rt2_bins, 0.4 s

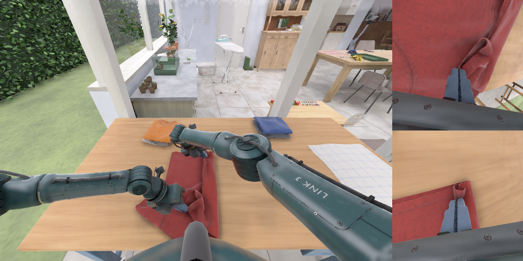R 582 -38 849, 22 -49 -84, -5 -87 50, 2. L 336 46 852, 1 -51 -86, -5 -86 51, 2. Base. Head 0 39. Camera 115 0 1384, 78 0 -63, 0 -100 0

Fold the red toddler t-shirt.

0 128 133 133 128 128 128 186 129 138 133 128 128 128 187 128 128 128 128 128
